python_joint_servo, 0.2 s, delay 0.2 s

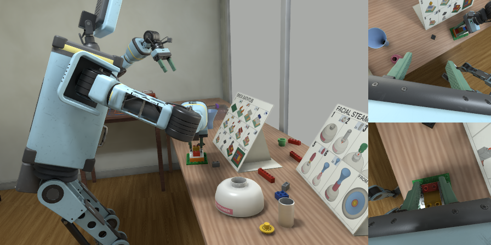R joints 81 43 -78 107 -114 59 -2, 494 -113 54, 21 42 -88, 90 -44 0, 39. L joints 114 50 -59 100 -79 91 -5, 522 206 404, 26 -44 -86, -86 -52 0, 71. Torso joints 441. Base. Camera -70 -1240 478, 40 88 -24, 90 -43 -7
right.servo_j([1.417, 0.751, -1.355, 1.861, -1.982, 1.030, -0.040])
right.gripper.move(0.039)
left.servo_j([1.998, 0.864, -1.034, 1.752, -1.384, 1.585, -0.083])
left.gripper.move(0.071)
torso.move(0.441)
base.move(0.000, 0.000, 0.000)

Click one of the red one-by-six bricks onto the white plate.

right.servo_j([1.441, 0.760, -1.340, 1.888, -1.961, 1.061, -0.027])
left.servo_j([1.997, 0.865, -1.034, 1.753, -1.384, 1.584, -0.083])
